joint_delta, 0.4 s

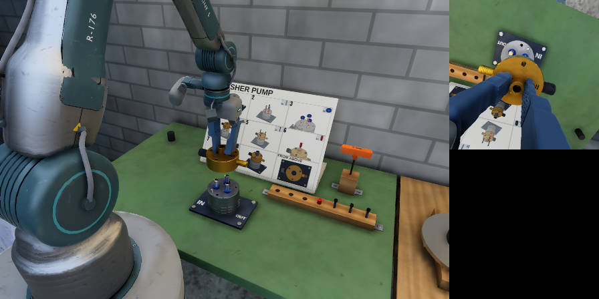R joints 3 22 123 1 34 -3, 471 -24 185, 1 1 -100, 2 100 1, 23. Torso joints 253. Base. Camera -146 -342 601, 77 37 -52, 43 -90 -2

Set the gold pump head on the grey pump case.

R516521512488466504477 B500500500
